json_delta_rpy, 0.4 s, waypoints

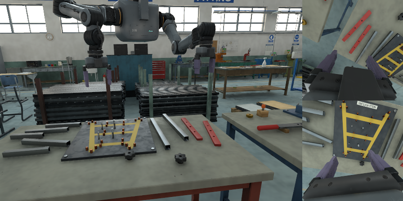R 478 -445 282, 0 0 -100, 0 100 0, 94. L 636 83 317, 0 0 -100, 0 -100 0, 94. Base. Camera 1332 -628 409, -85 46 -25, 49 87 -2

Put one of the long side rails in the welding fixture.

{"right": {"position": {"x": 0.5, "y": -0.3, "z": 0.3}, "rotation": {"roll": -0.1, "pitch": -0.1, "yaw": 0.0}}, "left": {"position": {"x": 0.6, "y": -0.3, "z": 0.2}, "rotation": {"roll": 0.1, "pitch": 0.0, "yaw": 0.0}}, "base": {"forward": -30.7, "left": -37.1, "turn_left": 12.1}}
